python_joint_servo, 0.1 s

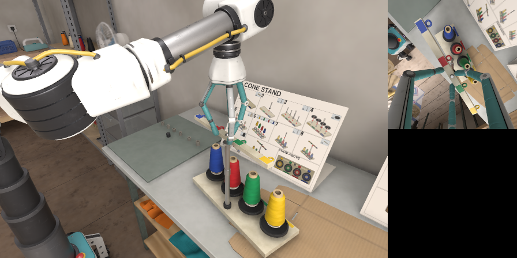R joints 76 77 -61 71 -99 103 -118, 490 -593 290, 1 -1 -100, 35 -94 1, 37, tips 0 -31 199, 11 6 198, -27 15 200. Torso joints 452. Base. Camera 73 -961 630, 55 67 -50, 75 -66 -6
arm.servo_j([1.331, 1.343, -1.065, 1.244, -1.729, 1.792, -2.064])
arm.gripper.move(0.037)
arm.move_thumb(0.000, -0.031, 0.199)
arm.move_index(0.011, 0.006, 0.198)
arm.move_middle(-0.027, 0.015, 0.200)
torso.move(0.452)
base.move(0.000, 0.000, 0.000)

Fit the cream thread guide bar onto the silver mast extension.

arm.servo_j([1.307, 1.350, -1.070, 1.252, -1.720, 1.765, -2.061])
arm.gripper.move(0.034)
arm.move_thumb(0.000, -0.030, 0.199)
arm.move_index(0.007, 0.004, 0.197)
arm.move_middle(-0.026, 0.015, 0.200)
